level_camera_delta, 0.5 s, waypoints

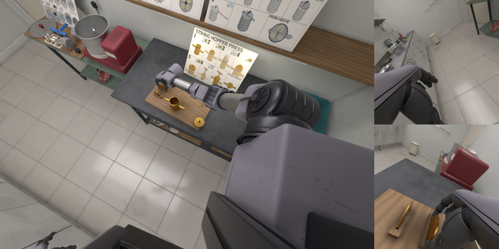R -175 847 565, -7 99 -10, -79 0 61, 31, tips 14 14 124, 23 76 125, 5 44 69, -11 40 61, -27 38 55. L -552 740 -303, 0 100 0, 94 0 -34, 96, tips 15 12 123, 26 -105 124, 5 -106 125, -16 -106 122, -40 -102 103. Base. Camera 892, 0 95 31, 100 0 0

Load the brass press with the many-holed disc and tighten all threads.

R502468498502500499485t501509499i499491498m500500494r500501496l500502496 L500500500 B500500500
